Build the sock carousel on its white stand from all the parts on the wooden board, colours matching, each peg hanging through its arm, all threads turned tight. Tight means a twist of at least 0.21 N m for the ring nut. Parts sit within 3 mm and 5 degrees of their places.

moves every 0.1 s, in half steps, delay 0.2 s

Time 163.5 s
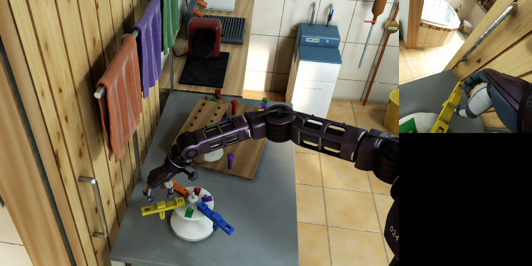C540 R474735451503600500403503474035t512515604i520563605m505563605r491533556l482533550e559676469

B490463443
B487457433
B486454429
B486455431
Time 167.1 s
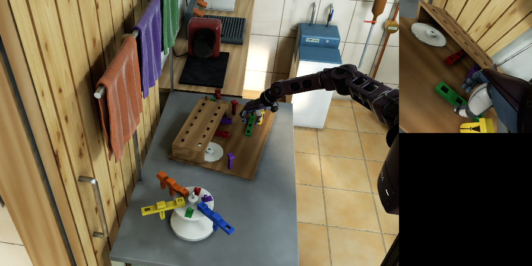C540 R557762578500600500403500526035t512515604i520563605m505563605r491533556l482533550e628686542

R501524497t500505500i500496500m500495500
R501514497
R500508496t500505500i500496500
Rt500504500i500496500m500495500
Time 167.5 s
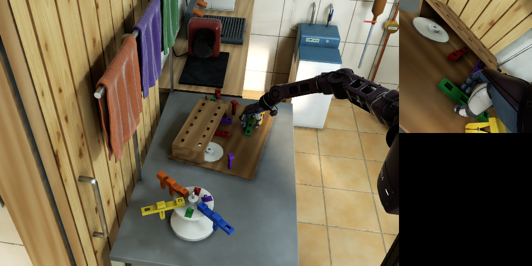C540 R557768578500600500403500525029t513518604i520560605m505560605r491533556l482533550e626690541

Rt500504500i500496500
Rt500504500i500496500m500495500
Rt500504500i500496500m500495500
Rt500499500i500496500m501500500
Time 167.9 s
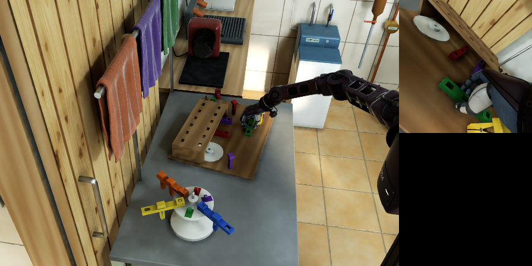C540 R556768578500600500403500525021t513522604i520556605m505555605r491533556l482533550e626690541

Rt500501500i500499500m500499500
Rt501512497i499496499m500495498r500501499l501500499
R501484497t502524492i498491497m499489496r500500497l501500498
R501460497t503531487i498487495m499486493
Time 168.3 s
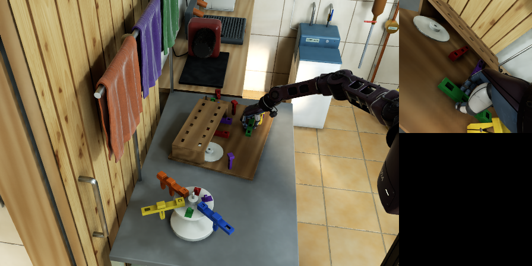C540 R556768578500600500403500525019t513522605i520554605m505554605r491533556l482533550e626690541

R496432486t503528488i498486495l500500498e522448517
R487412465t503528488i498485495m499485493r500500498l500500498e528436518
R475418435r500500498
R464442407r500500498l501500498
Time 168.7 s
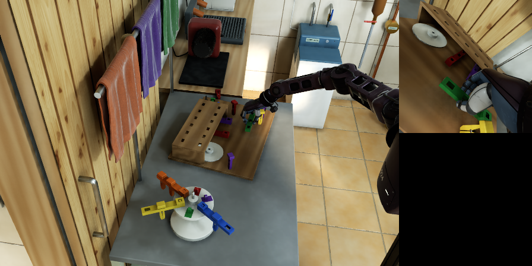C540 R556759577500600501403500525016t513525604i519554605m505553605r492533553l482533548e628685542

R454464387
R448472381i499485494r500500498l500501498
R447476380
R450476380
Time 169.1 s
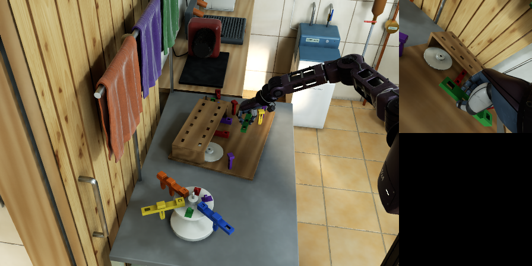C540 R547748556500600501403500525016t513525604i519554605m504553605r492533551l482533546e630677544

R449474378497500499500t502528488r500501498l500500498
R449474383e443500484
R450476380e438500480
R450476380e432500475
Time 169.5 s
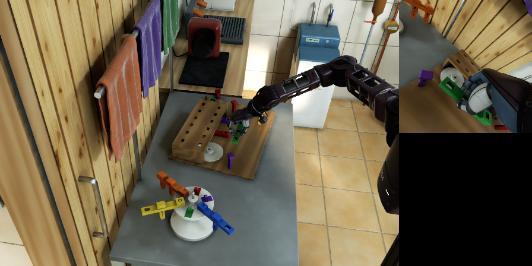C540 R538744536500600500403500525016t512525604i520553605m504553605r492534549l482534544e625677543

R450476380
R450476380i498486495r500501499l500501500
R451476382
R450474380
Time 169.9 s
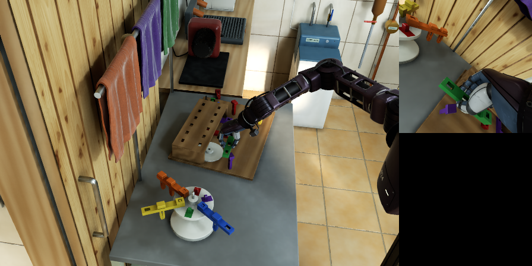C540 R528739513501600500403501525016t512525604i520553605m504553605r492534548l482534543e611678538

R451474382e419498440
R450474380e418494431
R450476380501500502500r499501499e420490423
R450476380
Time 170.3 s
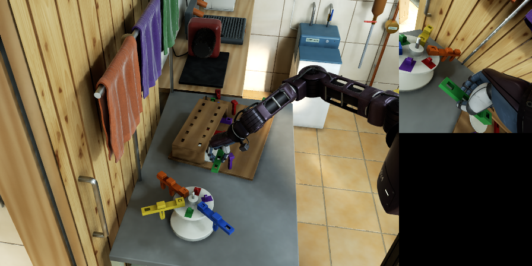C540 R516734488501600500403501525016t512525604i520553605m504553605r492535547l482535543e591678524

R453474381
R453474381
R451474382
R450474380
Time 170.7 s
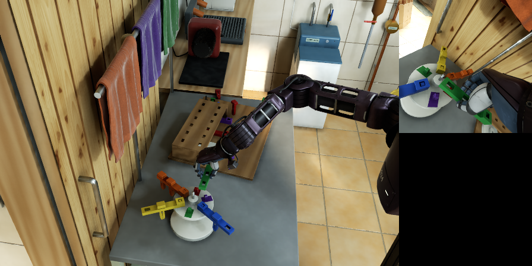C540 R507730467500600500403500525016t512525604i520553605m504553605r491536547l482535543e580677512

R452476379e456488379
R454482382e466490372
R459502398e476502376
R470538422e490522395
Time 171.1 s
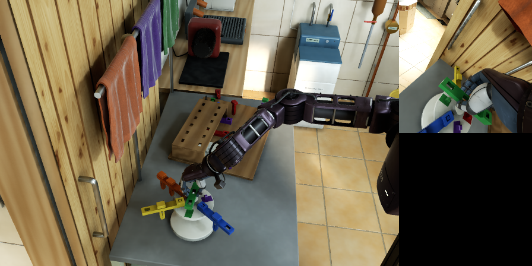C540 R496725442501600500403501525016t512525604i520553605m504553605r491536547l481535543e568676483

R482562452
R493564481
R500548496
hold
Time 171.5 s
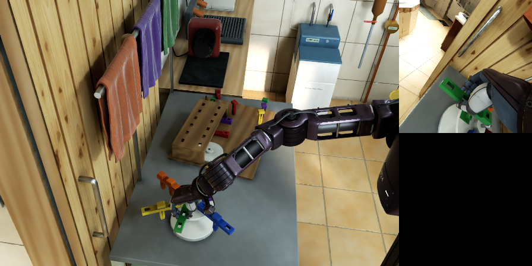C540 R491733430501600500403501525016t512525604i520553605m504553605r491536547l481535543e566679469

R503506501
hold
hold
hold
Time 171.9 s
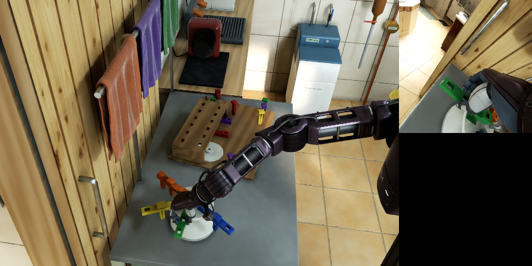C540 R491738431500600500403500525016t512525604i520553605m504553605r491536547l481535543e567683467

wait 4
R503500501
R504504500504498502500
R505506497505498504500
R505508497
R503510498i498485494
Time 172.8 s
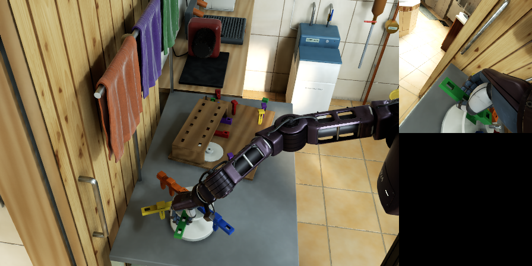C540 R491738431499600501403499524016t512525604i520553605m504553605r491536547l481535543e567683467

R502510499
R502510499
R502510499
R502510499
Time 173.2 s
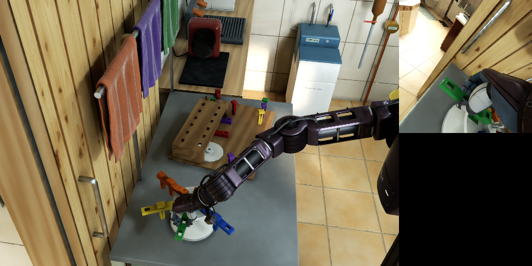C540 R491740431498600502403498524016t512525604i520553605m504553605r491536547l481535543e567684467

R502510499
R502510499
R502510499
R503510501
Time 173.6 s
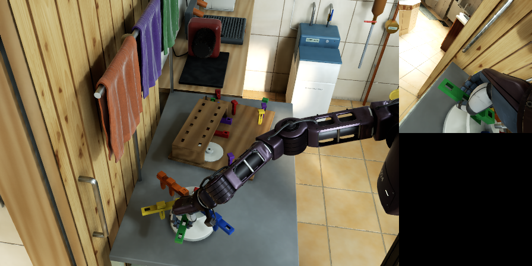C540 R491742430498600502403498524016t512525604i520553605m504553605r491536547l481535543e568685466

R503510501
R503508501
hold
hold
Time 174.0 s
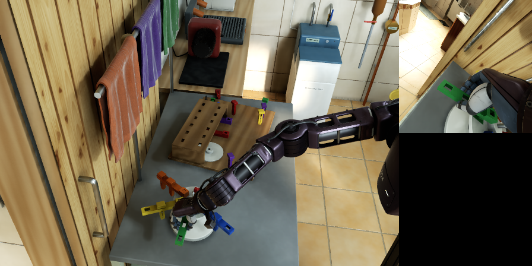C540 R491744430498600502403498524016t512524604i520553605m504553605r491536547l481535543e568687465

hold
R503492501
R501484502496500500500
R502478503484502505500
R503478505472502508500
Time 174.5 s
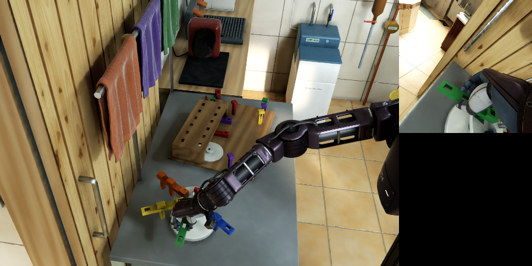C540 R491744430498600502403498524016t512524604i520553605m504553605r491536547l481535543e568687465

R503478508463502509500
R503478508463500509500
R503484505475500506500
R503492501
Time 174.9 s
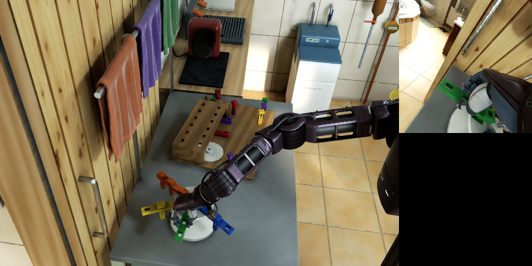C540 R491740431494599487403498525016t512524604i520553605m504553605r491536547l481535543e568686475

Re499494503
hold
hold
hold
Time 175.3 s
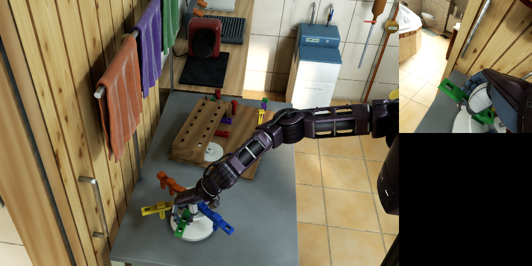C540 R491738431492597477403498525016t512524604i520553605m504553605r491536547l481535543e569687480

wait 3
R501498494
Ri497484494m501486494
hold
hold
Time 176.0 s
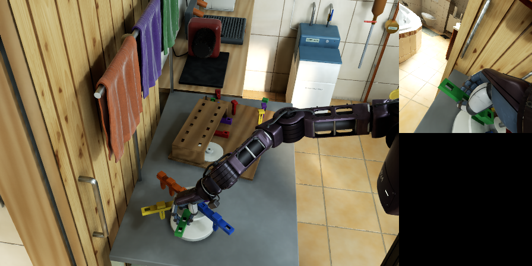C540 R491738431492597477403498525016t511524604i520553605m504553605r491536547l481535543e569686480

R502486496i498485494m499487495
R501474494
R500480493509500499500
R500494488518500498500
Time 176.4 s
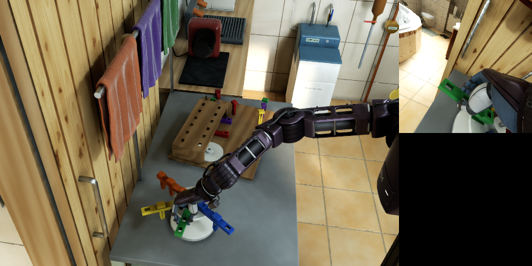C540 R491737431492597477403498526016t511524604i518553605m506553605r491536547l481535543e569686480

R501504487526498496500
R501508487525498494500
R501506494517500496500
R501504497
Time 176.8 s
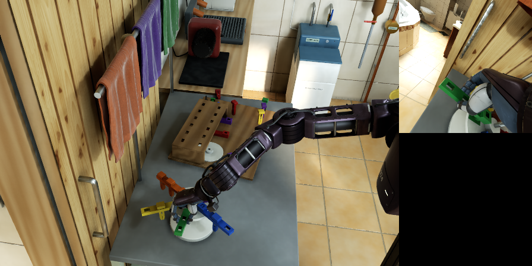C540 R491737430494599488403497525016t511524604i518553605m506553606r491536547l481535543e567684473

hold
hold
hold
Rt505528488m498486493
